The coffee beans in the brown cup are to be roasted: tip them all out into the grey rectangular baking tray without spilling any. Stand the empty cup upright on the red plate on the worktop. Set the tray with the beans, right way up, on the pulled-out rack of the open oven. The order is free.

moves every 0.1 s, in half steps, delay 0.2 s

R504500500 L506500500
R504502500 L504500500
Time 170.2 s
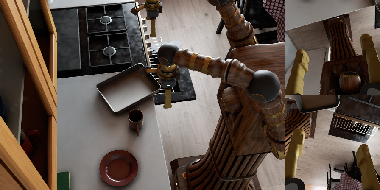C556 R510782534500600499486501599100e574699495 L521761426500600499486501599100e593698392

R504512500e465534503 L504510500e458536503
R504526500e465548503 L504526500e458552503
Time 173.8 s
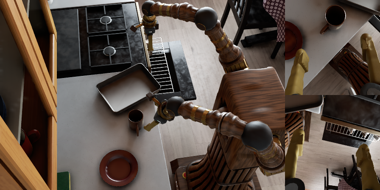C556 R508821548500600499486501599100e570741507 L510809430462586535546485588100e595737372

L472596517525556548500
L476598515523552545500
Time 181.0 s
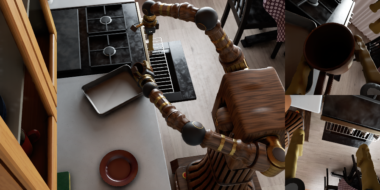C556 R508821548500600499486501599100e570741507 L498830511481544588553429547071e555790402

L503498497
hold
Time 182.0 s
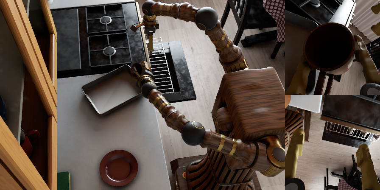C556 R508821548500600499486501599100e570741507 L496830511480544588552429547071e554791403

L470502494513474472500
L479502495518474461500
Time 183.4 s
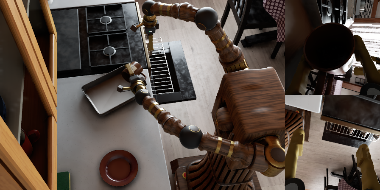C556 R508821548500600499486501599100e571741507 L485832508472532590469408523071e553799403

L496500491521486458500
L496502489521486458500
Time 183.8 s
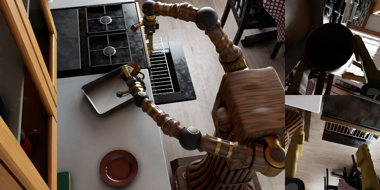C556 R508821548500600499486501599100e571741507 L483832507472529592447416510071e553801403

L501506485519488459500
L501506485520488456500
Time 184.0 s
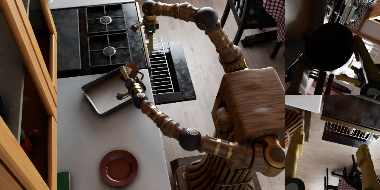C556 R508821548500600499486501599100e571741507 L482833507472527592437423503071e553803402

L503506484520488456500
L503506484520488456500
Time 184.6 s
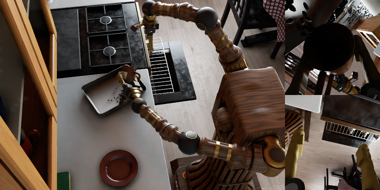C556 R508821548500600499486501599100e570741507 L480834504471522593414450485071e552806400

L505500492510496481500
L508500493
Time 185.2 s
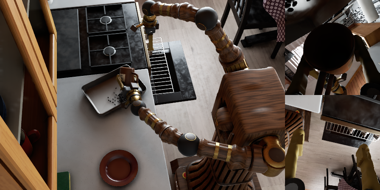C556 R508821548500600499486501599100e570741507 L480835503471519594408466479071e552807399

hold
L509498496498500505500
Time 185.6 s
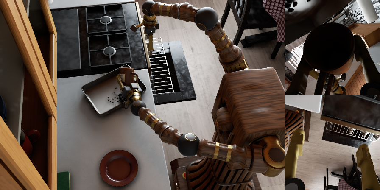C556 R508821548500600499486501599100e570741507 L480835502471519594408466479071e551808399

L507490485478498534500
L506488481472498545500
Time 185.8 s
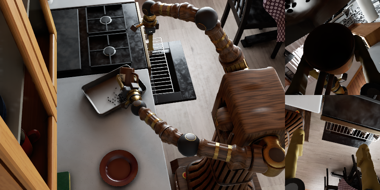C556 R508821548500600499486501599100e570741507 L480835502470520593410463479071e551807398

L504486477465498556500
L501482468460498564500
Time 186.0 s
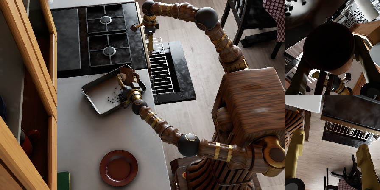C556 R508821548500600499486501599100e570741507 L480834501468523592414453481071e551805397

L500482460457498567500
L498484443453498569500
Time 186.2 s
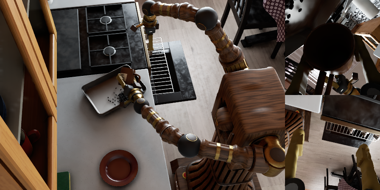C556 R508821548500600499486501599100e570741507 L479833500463526589422438486071e551802395

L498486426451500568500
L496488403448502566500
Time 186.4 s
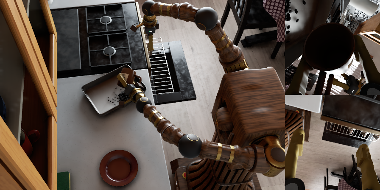C556 R508821548500600499486501599100e570741507 L479832496457529586436424494071e551797392

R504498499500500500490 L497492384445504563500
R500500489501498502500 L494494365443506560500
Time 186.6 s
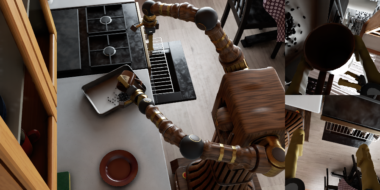C556 R508821548500600499486501599100e570741507 L478831490451532581452413505071e552792389

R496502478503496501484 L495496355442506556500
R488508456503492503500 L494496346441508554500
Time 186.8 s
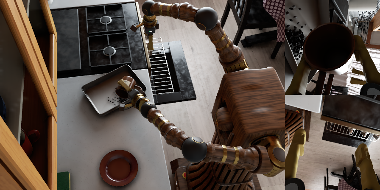C556 R508821548500600499486501599090e570741507 L478830481446535577468407519071e553786383

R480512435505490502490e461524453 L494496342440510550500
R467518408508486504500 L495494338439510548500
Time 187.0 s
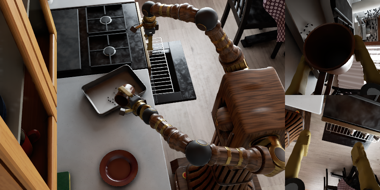C556 R508821546500600500484500599080e571741506 L477830469442538572483408535071e555780377

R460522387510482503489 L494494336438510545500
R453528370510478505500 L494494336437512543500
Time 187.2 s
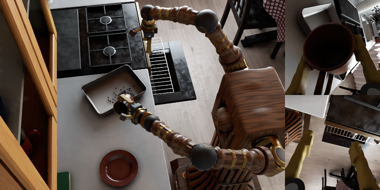C556 R506822541499600501482499598071e570741503 L476830457438540567498413550071e559774371

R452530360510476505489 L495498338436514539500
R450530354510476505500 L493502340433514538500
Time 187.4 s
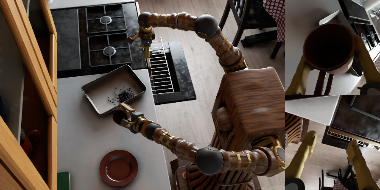C556 R502824532499600504477495597060e569741496 L475830443434543562510423564071e562769365

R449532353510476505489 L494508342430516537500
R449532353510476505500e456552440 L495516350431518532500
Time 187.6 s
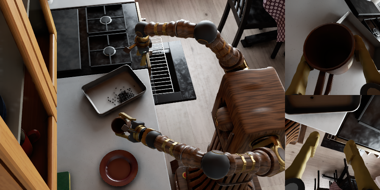C556 R498827521497600507470492595049e568743490 L475830430432546557520437575071e566765360

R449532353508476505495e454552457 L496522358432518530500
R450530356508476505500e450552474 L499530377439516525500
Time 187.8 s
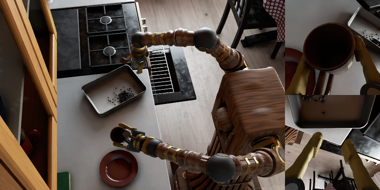C556 R493829509495599510464489593039e567745482 L474830418429549551530455584071e570762356

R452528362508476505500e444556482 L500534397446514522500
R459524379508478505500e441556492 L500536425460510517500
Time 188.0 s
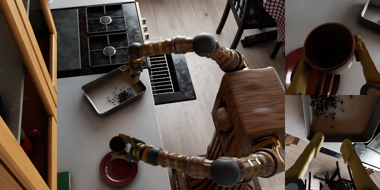C556 R489832497494599513458486590035e566747478 L473832406427552545537474589071e573761352

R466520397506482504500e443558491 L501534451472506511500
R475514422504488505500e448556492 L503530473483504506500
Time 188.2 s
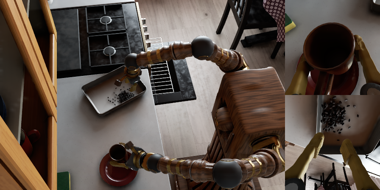C556 R485835486492598515452483586035e564749476 L473835398426554540542489590071e574761351

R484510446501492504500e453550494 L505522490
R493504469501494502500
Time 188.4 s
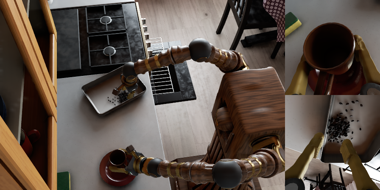C556 R481836478490598517448480583035e562752475 L472838394425554538543497590071e574761351

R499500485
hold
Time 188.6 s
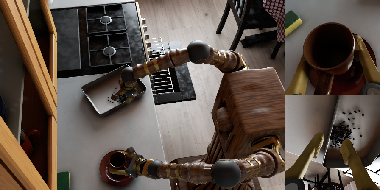C556 R480837474489598518447479582035e561754474 L472840393425554537544500590071e573761351

hold
hold
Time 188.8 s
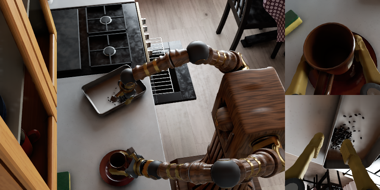C556 R479837473489598517446479582035e560754473 L472840393425555537544500590071e573761351

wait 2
L507496506
hold
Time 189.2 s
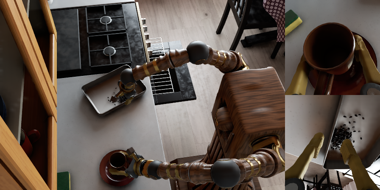C556 R479837473489598517446479582035e560754473 L472841393425555537544500590071e573761351

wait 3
L506500504
L507504506
L507510506
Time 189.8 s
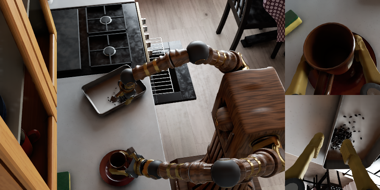C556 R479837473489598517446479582035e560754473 L472840393425555537544500590071e573761351

L506512504
L506514504e472536500
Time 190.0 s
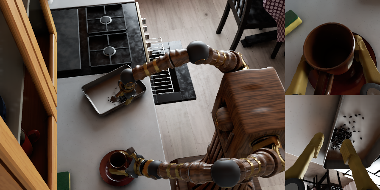C556 R479837473489598517446479582035e560754473 L472841393425554537544500590071e573761352

L506514504
L504512505
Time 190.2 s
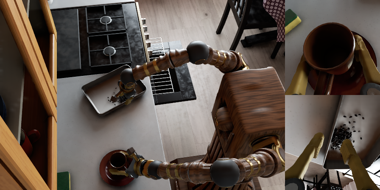C556 R479837473489598517446479582035e560754473 L472842393425554537544500590071e572762352

L504512505
L506514504500500500500
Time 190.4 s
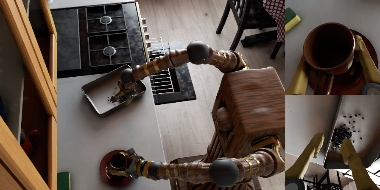C556 R479837473489598517446479582035e560754473 L472843393425555537544500590071e572762353

L506514504
L507514506
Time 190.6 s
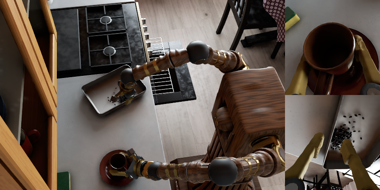C556 R479837473489598517446479582035e560754473 L472844393425555537544500590071e571762353

L505498502
R504500500 L506498504
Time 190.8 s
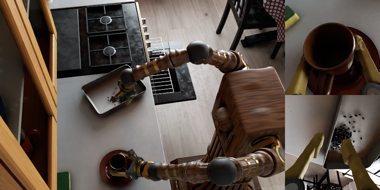C556 R479837473489598517446479582035e560754473 L472845393425554537544500590071e570763353

hold
hold
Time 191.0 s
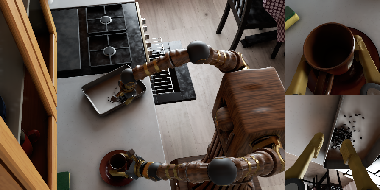C556 R480837473489598517446479582035e560754473 L472845393424554537544500590071e570763353

hold
L506498504
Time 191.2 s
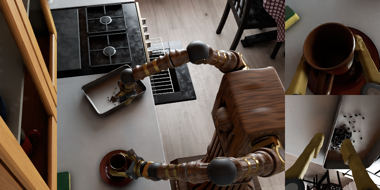C556 R480837473489598517446479582035e560754473 L472845393425554537544500590071e571763353

R503500501 L507498506500500500519
R500506500
R496516500 L507498506500500500525
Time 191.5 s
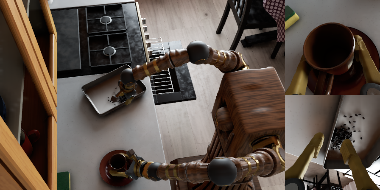C556 R480837473489598517446479582035e560754473 L472845393425554537544500590071e571763353

R489534500
R485548501
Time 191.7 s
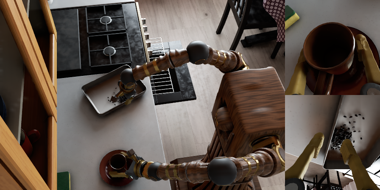C556 R479838473489598517446479582035e560754473 L472845393425554537543500590090e571763354

R485562506 L506496504
R488566509 L511492502
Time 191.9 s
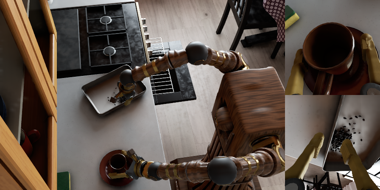C556 R478840472489598517446479582035e559756473 L472845393425555536543500590100e571762354

R493562509 L522482496
R496550508 L534468489
